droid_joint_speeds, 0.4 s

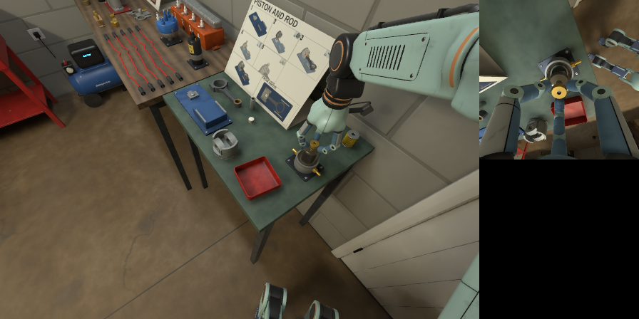R joints -19 16 93 -4 60 -155, 458 157 115, 0 0 -100, -100 8 0, 28, tips 0 -22 146, 19 11 146, -19 11 147. Torso joints 194. Base. Camera 44 233 580, 52 18 -83, 33 -94 0

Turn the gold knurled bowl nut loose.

[0.00, 0.00, 0.00, -0.01, 0.00, 1.26, 0.78, 0.000, -0.002, 0.000, 0.000, 0.000, 0.000, 0.000, 0.000, 0.000, 0.000, 0.000, 0.000, 0.000]
